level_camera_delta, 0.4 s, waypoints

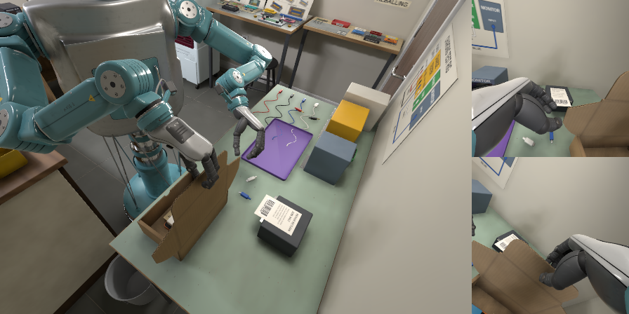R -44 379 280, 15 99 -9, 83 -17 -53, 16, tips 15 32 124, 21 62 125, 4 62 125. L 58 476 441, -23 65 -73, -95 0 31, 20, tips 15 -29 124, 21 -63 125, 4 -64 125. Base. Camera 644, 5 74 67, 100 -7 0

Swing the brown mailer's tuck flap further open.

R500500500500500500490t500505500i500495500m500495500 L500500500500500500493t500493499i500505499m500503500 B500500500
